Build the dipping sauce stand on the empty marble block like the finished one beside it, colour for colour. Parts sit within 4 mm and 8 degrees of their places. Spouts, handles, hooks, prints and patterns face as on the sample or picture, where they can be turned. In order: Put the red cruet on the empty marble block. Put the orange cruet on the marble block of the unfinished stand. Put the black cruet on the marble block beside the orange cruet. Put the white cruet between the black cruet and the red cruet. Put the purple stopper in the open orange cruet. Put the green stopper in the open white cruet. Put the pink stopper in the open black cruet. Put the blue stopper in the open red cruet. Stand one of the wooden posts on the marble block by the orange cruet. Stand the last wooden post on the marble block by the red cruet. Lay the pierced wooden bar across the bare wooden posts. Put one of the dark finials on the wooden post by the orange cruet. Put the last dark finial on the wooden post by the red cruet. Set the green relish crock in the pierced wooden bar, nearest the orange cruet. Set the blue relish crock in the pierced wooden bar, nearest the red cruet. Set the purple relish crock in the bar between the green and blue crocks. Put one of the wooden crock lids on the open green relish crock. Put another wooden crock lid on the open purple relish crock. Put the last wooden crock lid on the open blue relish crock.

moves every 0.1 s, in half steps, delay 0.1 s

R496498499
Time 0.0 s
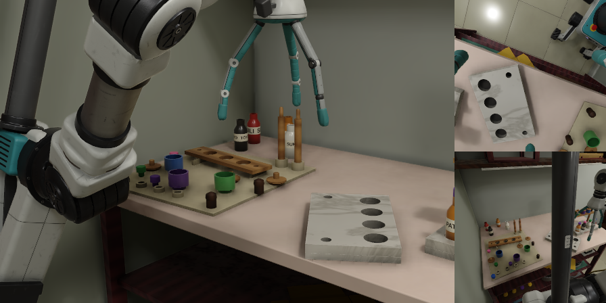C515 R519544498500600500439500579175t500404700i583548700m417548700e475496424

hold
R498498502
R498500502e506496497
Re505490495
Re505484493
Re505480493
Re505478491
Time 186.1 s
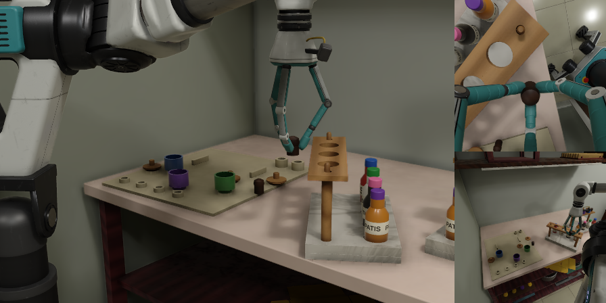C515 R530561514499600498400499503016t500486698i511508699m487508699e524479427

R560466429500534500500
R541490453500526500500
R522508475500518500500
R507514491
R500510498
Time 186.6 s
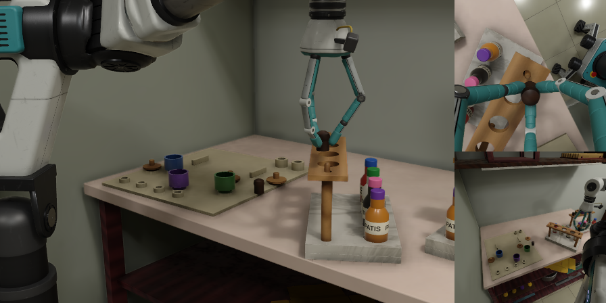C515 R538558505498600499402498520016t500486698i511508699m487508699e516479420

hold
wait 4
R497498504
R499500506
hold
hold
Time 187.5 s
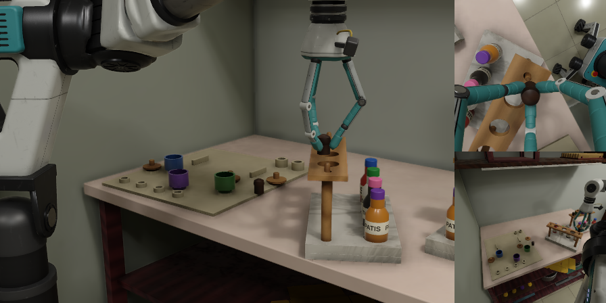C515 R538560505498600499402498521016t500486698i511508699m487508699e516479420

R498498502
Rt500519493m529482485
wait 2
R501500494502500500500
R502504488504500503500
R504508482506500503500
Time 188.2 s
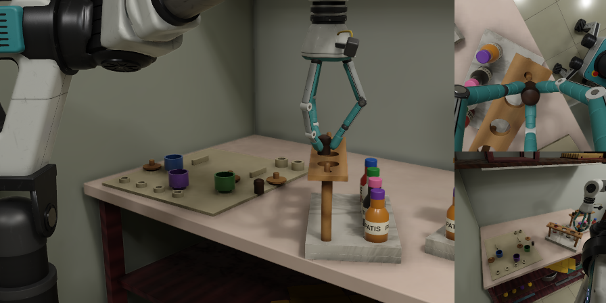C515 R539560504498600499402498521016t500486698i511507699m487508699e516479419

R504510482506500503500
R504510488
R501510494
R500510500
R498512502
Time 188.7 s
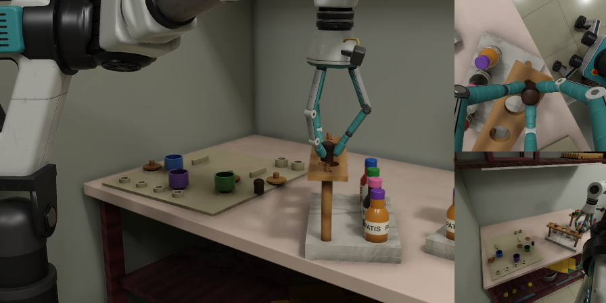C515 R540562502496600502402496521016t500486698i511508699m487508699e513481416

R498512502
R498514502
R498514502
R498516502
R498518500
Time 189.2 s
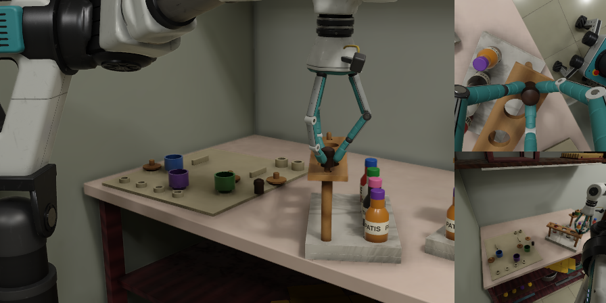C515 R540565502497600502402496521015t500486698i511507698m487508699e514481417

R498520500
R498520498
R498520498
R498518498t499518494i472488488m530482485
R498518500e506514499
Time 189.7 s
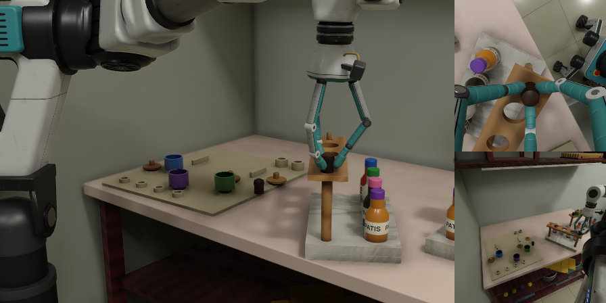C515 R540567502497600502402496521015t500487698i511507698m487508699e514482417

R498518500
Rt500521492i475484488m529483487
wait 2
R498508500
R498502500
R498498502
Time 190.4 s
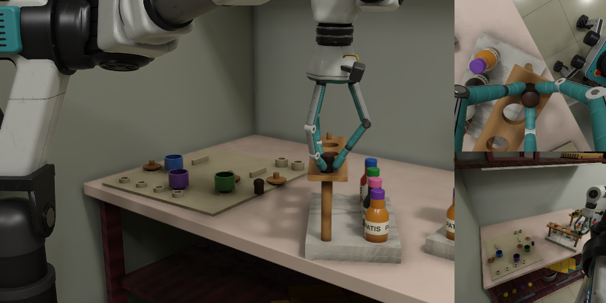C515 R540568502497600502402496521015t500487697i510507698m486508699e514483416

R498498502t500515495i481488492m523487491
R496498501t500505499i493496498m508495498
Rt500499500i500501500m499500500
Rt500499500i501500500m499500500
Rt500499499i501501499m499501499
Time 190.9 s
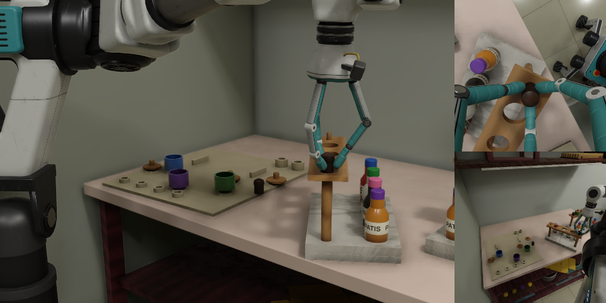C515 R540567502497600502402496521018t500485698i512508698m485509699e514482416

Rt500498500i502501500m499501500
Rt500496500i503502500m497502500
hold
Ri504502500
Rt500498501i504501501m499501500
R498494502t500497501i504501501
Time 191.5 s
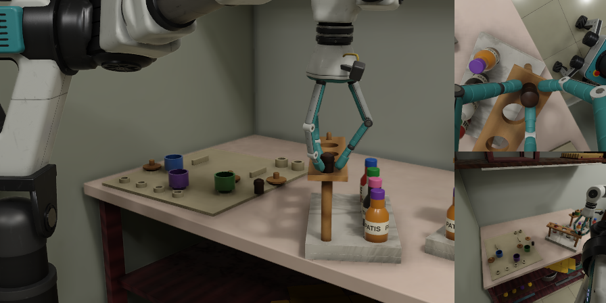C515 R539568502497600502402496521028t500481698i516510698m481511699e514482416

R498478502t500497501m499500500
R498454502500498500500m499500500
R498422502502490500500e499512496
R497398504502480498500e505526495
R495398509502474498500t500499500i501501500e514526502
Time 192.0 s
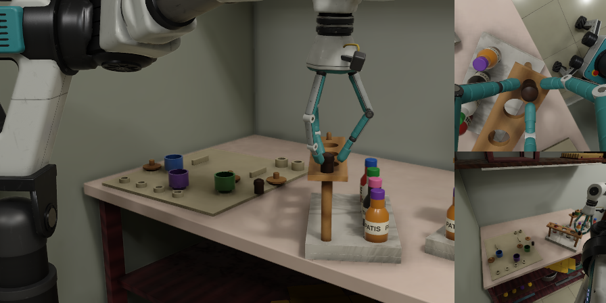C515 R539560502496600502402496519032t500478699i519511699m480511699e513483416

R491412521502470498500e524512515
R481442550502466498500e544502536
R473466579502462498500e565500557
R466490604502456498500e582498580
R462504620502452498500t500498500i501501500m499501500e588492595
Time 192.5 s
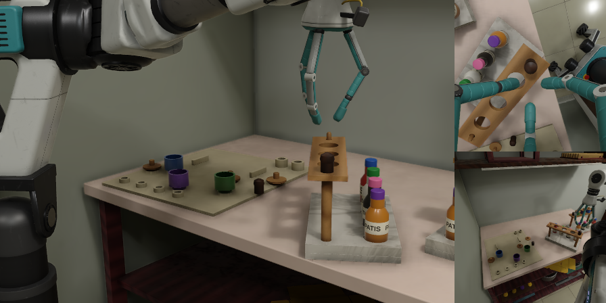C515 R538547507497600503400497500034t500477699i520512699m480511699e518484419

R458516628502450498500e592500607
R456522631503448496500m499501500e593510618
R456528631505448497500e592530627
R456530629505448497500
R456532627505448497500
